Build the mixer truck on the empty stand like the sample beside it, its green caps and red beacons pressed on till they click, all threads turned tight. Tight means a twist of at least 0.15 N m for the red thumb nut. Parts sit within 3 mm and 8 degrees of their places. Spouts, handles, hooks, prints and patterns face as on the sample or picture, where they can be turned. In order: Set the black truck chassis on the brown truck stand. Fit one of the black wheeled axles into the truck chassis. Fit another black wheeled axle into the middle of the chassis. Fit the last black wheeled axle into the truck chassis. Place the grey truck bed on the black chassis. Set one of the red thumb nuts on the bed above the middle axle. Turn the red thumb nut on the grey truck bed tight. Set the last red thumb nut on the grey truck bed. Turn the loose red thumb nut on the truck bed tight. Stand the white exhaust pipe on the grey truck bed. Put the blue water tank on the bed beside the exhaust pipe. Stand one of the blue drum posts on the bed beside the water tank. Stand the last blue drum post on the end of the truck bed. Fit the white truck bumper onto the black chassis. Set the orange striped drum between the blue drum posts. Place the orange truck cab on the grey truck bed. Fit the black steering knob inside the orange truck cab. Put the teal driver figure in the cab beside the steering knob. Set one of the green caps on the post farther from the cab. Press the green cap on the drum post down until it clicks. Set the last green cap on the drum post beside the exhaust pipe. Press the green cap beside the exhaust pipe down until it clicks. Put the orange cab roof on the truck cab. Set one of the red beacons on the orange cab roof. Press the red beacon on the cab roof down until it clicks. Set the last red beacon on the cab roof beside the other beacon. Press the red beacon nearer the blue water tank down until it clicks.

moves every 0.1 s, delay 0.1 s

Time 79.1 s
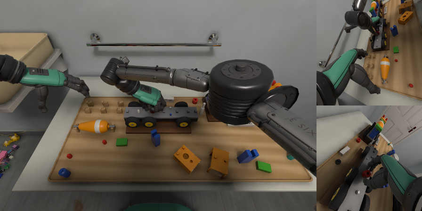C552 R494614337504600498597497524031t515524624i524570625m507570625r490540566l479539560e541549295 L423589324499600500417499445096t515519620i521388620m504387621r488387618l471390598e373537235 E500543

R499498499498444501500e545494507
R499498499498444501500
R500499499498444501500
R501500499498444500500
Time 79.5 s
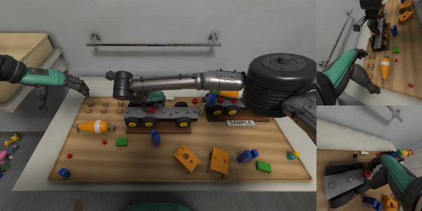C552 R494613337504600498560499580031t515524624i524570625m507570625r490540566l479539560e555546297 L423589324499600500417499445096t515519620i521388620m504387621r488387618l471390598e373538235 E500543

R501499499497444500500e548484496
R501500499497443501500
R501500500497444501500e543486490
R501499500498444502500
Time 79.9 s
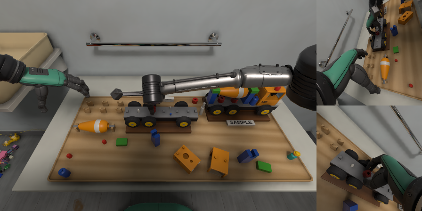C552 R494613336506600498476503597031t515524624i524570625m507570625r490540566l479539560e577539294 L423589324499600500417499445096t515519620i521388620m504387621r488387618l471390598e373537235 E500543

R501499501498448502500e526487491
R502499501498455502500
R501499502498460501500
R501500502498463501500
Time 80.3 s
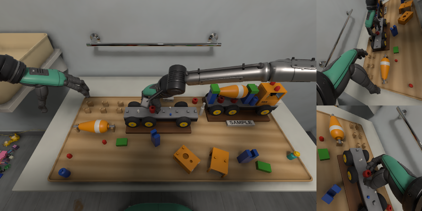C552 R495613336506600499422505562031t515524624i524570625m507570625r490540566l479539560e585535292 L423589324499600500417499445096t515519620i521388620m504387621r488387618l471390598e373537235 E500543

R501500503499464501500
R501500502499464501500
R500501500498461501500e493535500
R500501499498456501500e483541501
